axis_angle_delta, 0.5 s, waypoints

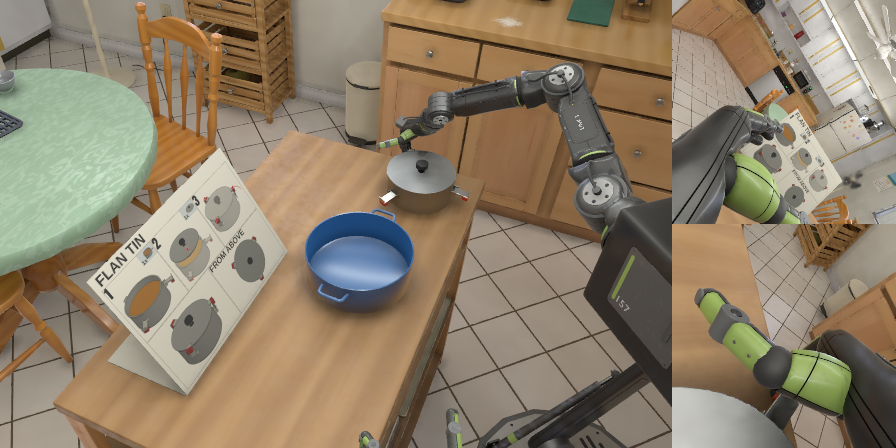R 200 -766 16, 3 13 -99, 13 -98 -13, 0, tips 115 41 51, 21 47 121, 5 48 120, -16 128 108, -35 115 91. L 595 116 312, -3 -100 9, -100 4 6, 96, tips 15 12 123, 21 -106 124, 4 -106 125, -13 -107 122, -28 -104 102. Base. Camera 799 441 1031, -22 -69 -69, -95 30 0

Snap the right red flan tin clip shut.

right position: 0.0 0.0 3.5; rotation: 0.82 0.57 -0.03 0.1; gripper: 0.0; thumb: 0.1 0.0 0.0; index: -0.1 -0.1 0.0; middle: 0.0 0.0 0.0; ring: -0.1 1.0 -0.4; little: -0.3 0.8 -0.6
left position: -0.1 0.0 0.0; rotation: -0.87 -0.27 0.41 0.1
base: 0.0 0.0 0.1
